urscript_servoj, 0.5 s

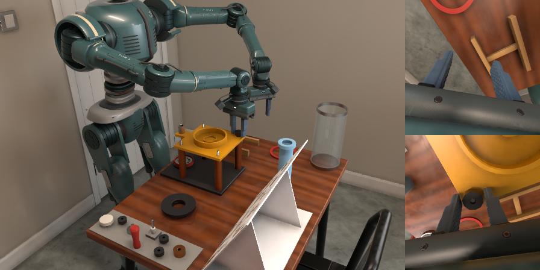R joints 75 -2 -94 64 -102 80 168, 481 65 172, 0 0 -100, -98 18 0, 35. L joints 88 49 -116 93 -93 62 3, 469 280 152, 0 1 -100, -66 -75 -1, 58. Torso joints 491. Base. Camera 1030 -1023 818, -48 74 -47, 85 53 -4
servoj([1.3078, -0.0283, -1.6419, 1.1172, -1.7825, 1.3987, 2.9261]) # right
rq_move(174) # right
servoj([1.5374, 0.8537, -2.0317, 1.6177, -1.6260, 1.0898, 0.0590]) # left
rq_move(120) # left
set_torso([0.491])
set_base([0.000, 0.000, 0.0000])

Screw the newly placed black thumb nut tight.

servoj([1.3148, -0.0287, -1.6533, 1.1174, -1.7713, 1.3926, 2.7161]) # right
rq_move(165) # right
set_base([0.000, 0.000, 0.0001])
